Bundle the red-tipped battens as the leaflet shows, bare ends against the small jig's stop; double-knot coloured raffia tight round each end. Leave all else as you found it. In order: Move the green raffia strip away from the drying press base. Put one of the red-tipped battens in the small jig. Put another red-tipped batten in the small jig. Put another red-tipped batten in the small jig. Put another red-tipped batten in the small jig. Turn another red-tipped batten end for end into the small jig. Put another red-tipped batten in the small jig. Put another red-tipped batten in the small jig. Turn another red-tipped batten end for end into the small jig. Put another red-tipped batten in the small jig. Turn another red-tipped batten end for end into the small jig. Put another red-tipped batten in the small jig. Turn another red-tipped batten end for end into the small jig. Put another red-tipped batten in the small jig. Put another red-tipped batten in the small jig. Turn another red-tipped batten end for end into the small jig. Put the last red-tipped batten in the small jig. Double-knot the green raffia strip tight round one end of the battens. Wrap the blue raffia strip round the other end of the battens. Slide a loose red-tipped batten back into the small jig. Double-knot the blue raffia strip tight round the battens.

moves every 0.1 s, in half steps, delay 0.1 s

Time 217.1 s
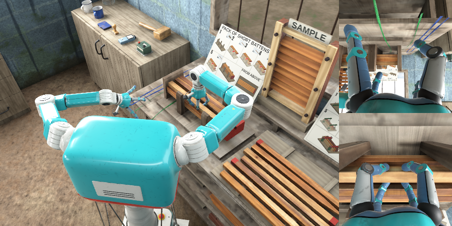C545 R522788553500600501513499599041t500473622i527500622m500527622r473500622e564736495 L435789563561564546421554528100t500557623i590500614m500443623r410500614e332751524

Rt500497500i503500500m500503500r497500500
hold
R500500500m500502500
Rm500502500r498500500
Rr497500500
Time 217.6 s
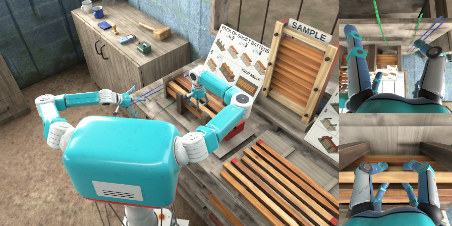C545 R521788554500600501513499599047t500469622i530500622m500529622r471500622e563736495 L435789563561564546421554528100t500557623i590500614m500443623r410500614e332751524

Rm500503500
hold
Rr497500501
Rm500503501r497500501
R502498499499500498500
R502494499507500489500r497500501
R502488499518500477500
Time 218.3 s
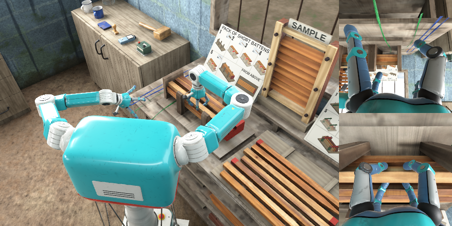C545 R521788554501600501513499599049t500469622i530500622m500531622r469500622e563736495 L435789563561564546421554528100t500557623i590500614m500443623r410500614e332751524

R502484499523500474500m500501500r499500500e497478503
R502484499521500474500m500499500r501500500e497478503
R511490507513500483500
R519498513506500492500
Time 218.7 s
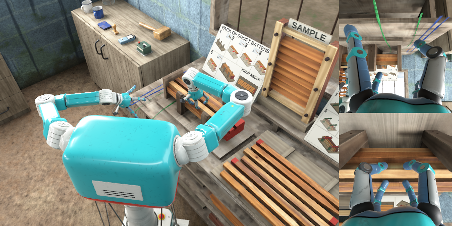C545 R522785554520597516511481598050t500469622i531500622m500532623r468500623e563732495 L435789563561564546421554528100t500557623i590500614m500443623r410500614e332751524

R519496515t500501500
R516498510
hold
hold
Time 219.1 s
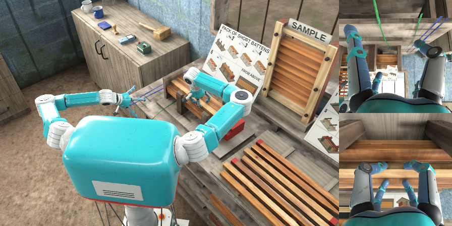C545 R525785557522596517511480597050t500469622i532500622m500531623r469500623e563731495 L435789563561564546421554528100t500557623i590500614m500443623r410500614e332751524

R503490501496500506500
R501480497489500512500i498500500
R502470499485500518500t500502499
R502464499484500522500
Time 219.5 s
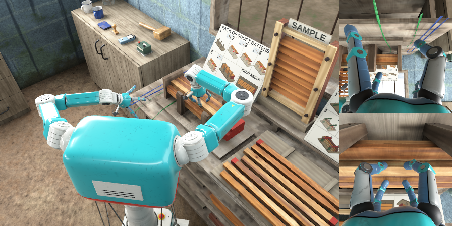C545 R525783557518597513512484598050t500469622i531500622m500532623r469500623e563731495 L435789563561564546421554528100t500557623i590500614m500443623r410500614e332751524

R500474500488500516500t500499500i501500500m500501500r499500500
R499488498t500497501i503500501
Rm500502500r498500500
Rt500498501
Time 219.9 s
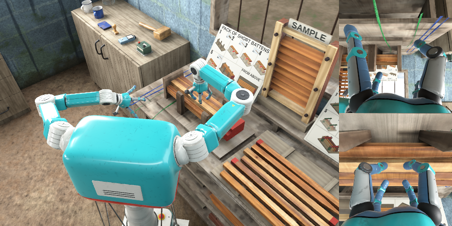C545 R525779557507600505513494599051t500468622i532500622m500532623r468500623e563730495 L435789563561564546421554528100t500557623i590500614m500443623r410500614e332751524

hold
Rt500499500i501500500
hold
R499498498
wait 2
L499498498
R499490498
R499482498e498504501 Le501498497
R501474497e498504501 L499498498e503494495
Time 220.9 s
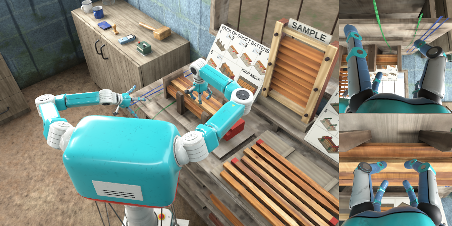C545 R525778557507600505513494599054t500466623i533500623m500534623r467500623e563730495 L435789563561564546421554528100t500557623i590500614m500443623r410500614e332751524

R501470497e497494499 Le504490492
R499464498e496486499 Le504488492
R497460499e496484499 L499500498e504488492
R499460498e496482499 Le504488492
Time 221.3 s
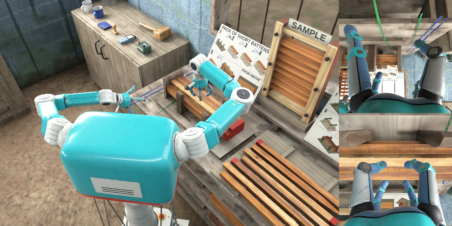C545 R525771557507600505513494599054t500466623i533500623m500534623r467500623e562728495 L435789563561564546421554528100t500557623i590500614m500443623r410500614e332749523

R499460498e496482499 Le503486491
R499460498e496480499 Le505484490
R499464498e496480499 Le506486492
R499470498e496486499 L499496498e504488492
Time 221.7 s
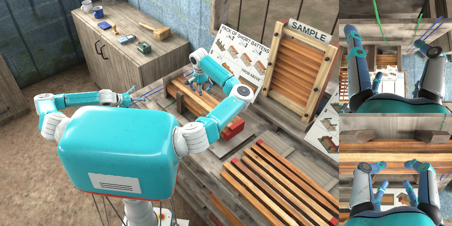C545 R525763557507600505513494599054t500466623i533500623m500534623r467500623e561724495 L435789563561564546421554528100t500557623i590500614m500443623r410500614e333745521

R499478498e496494499 Le503492495
R501482497e496500499 Le503494497
Re496504501
hold
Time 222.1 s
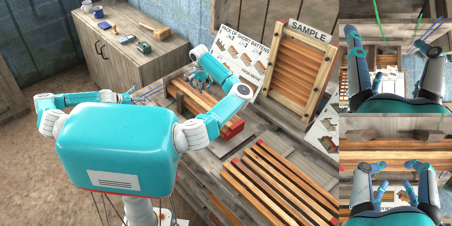C545 R526759557507600505513494599054t500466623i533500623m500534623r467500623e560722495 L435789563561564546421554528100t500557623i590500614m500443623r410500614e334743520

hold
hold
R504486494496500506500t500498500i502500500m500502500r498500500
R512482486493500511500e516476491
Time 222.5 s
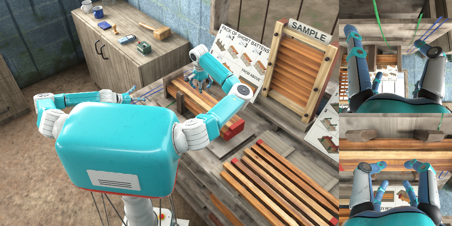C545 R525759557507600505513494599054t500466623i534500623m500534623r467500623e560723495 L435789563561564546421554528100t500557623i590500614m500443623r410500614e334743520

R524502476493500511500e531472478
R534528468496500506500e539490464
R542550459497502503500
R549560451499510503500
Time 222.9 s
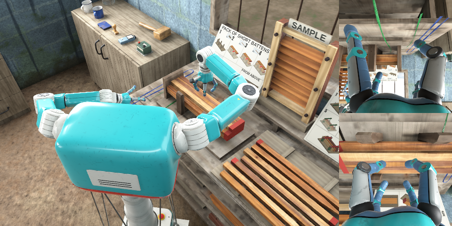C545 R531762551501600500513499599058t500465623i535500623m500535623r465500623e566719491 L435789563561564546421554528100t500557623i590500614m500443623r410500614e334743520

R563544435501534502500
R576520423500558500500
R579504418500572500500
R577498419500576500500
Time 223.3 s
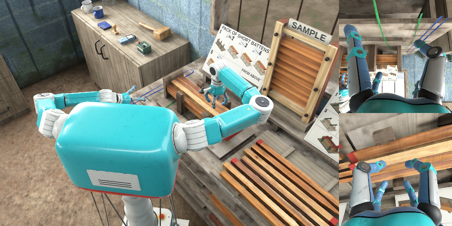C545 R545770536500600500543500590058t500465623i535500623m500535623r465500623e577722475 L435789563561564546421554528100t500557623i590500614m500443623r410500614e334743520

R579498418500576500500
R581500419500576500500
R583508419498576501500
R586516420498576501500
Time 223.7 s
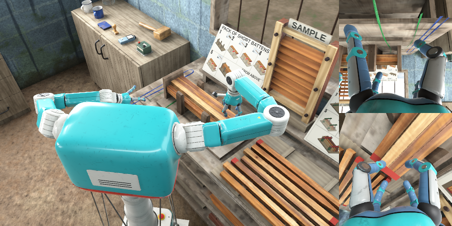C545 R563771519500600501586499552058t500465623i535500623m500535623r465500623e586715453 L435789563561564546421554528100t500557623i590500614m500443623r410500614e334743520

R589524419500576500500
R592528420500574500500
R592530420500574500500
R592528420501576502500
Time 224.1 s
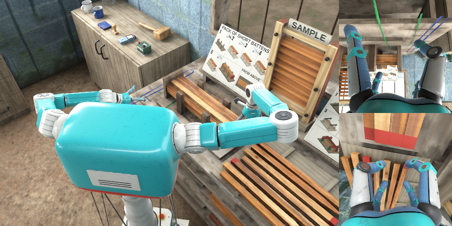C545 R582777501500600500600500497058t500465623i535500623m500535623r465500623e587702434 L435789563561564546421554528100t500557623i590500614m500443623r410500614e334743520

R591528418501576502500
R592530420500576500500
R587528424498576501500
R580526430498574501500
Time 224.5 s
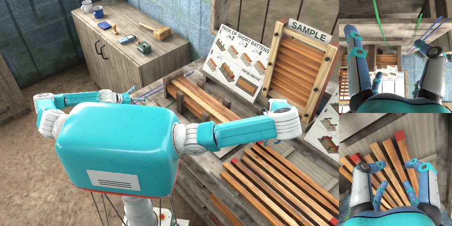C545 R602783483500600501582501442058t500465623i535500623m500535623r465500623e584690426 L435789563561564546421554528100t500557623i590500614m500443623r410500614e334743520

R573524439499574498500
R566524443499576498500
R563524446500576500500
R565522448500574500500
